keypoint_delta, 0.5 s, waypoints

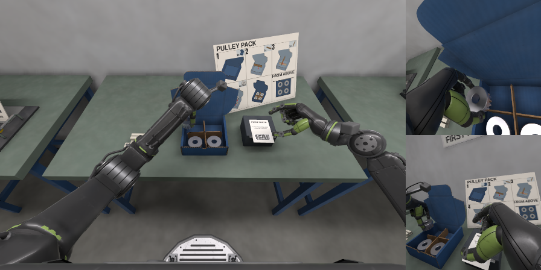R 232 402 369, -77 60 20, -2 -35 94, 39, tips 15 9 124, 15 84 125, 6 44 74, -10 40 66, -21 39 59. L -60 471 452, 2 100 2, 55 1 -84, 34, tips 15 -13 124, 15 -80 125, 6 -45 63, -10 -43 56, -22 -42 51. Base. Head 0 52. Camera 580, 0 78 62, 100 0 0

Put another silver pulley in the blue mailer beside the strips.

R500500500500500499500500499t500500500i500500500m500500500r500500500l500500500 L602503509491500510503501482t501482497i501517497m500500500r500500500l501500500 B500500500
